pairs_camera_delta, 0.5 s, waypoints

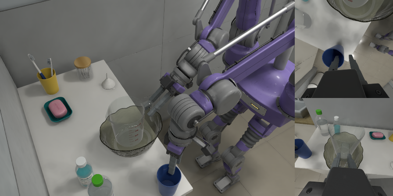R 5 41 888, -66 71 22, -50 -64 59, 22. L 84 207 793, -4 72 69, 50 -58 64, 32. Camera 827, 0 -67 -74

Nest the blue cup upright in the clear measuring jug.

R: position x=+1 y=+28 z=+31 grip=-21 | L: position x=-1 y=+12 z=+11 grip=-32
